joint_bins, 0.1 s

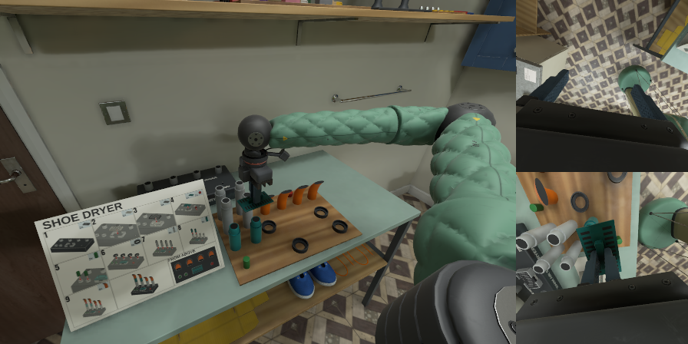R joints 101 74 -101 132 -88 88 -26, 560 -348 240, 0 0 -100, -99 10 0, 11. L joints 19 116 -7 102 117 -97 8, 528 693 540, 0 0 -100, 0 -100 0, 110. Torso joints 687. Base. Head -35 33. Camera 130 -51 667, 68 -49 -54, -58 -81 0

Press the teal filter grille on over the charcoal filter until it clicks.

131 120 130 118 133 131 126 0 128 128 128 128 128 128 128 255 127 128 128 128 128 128
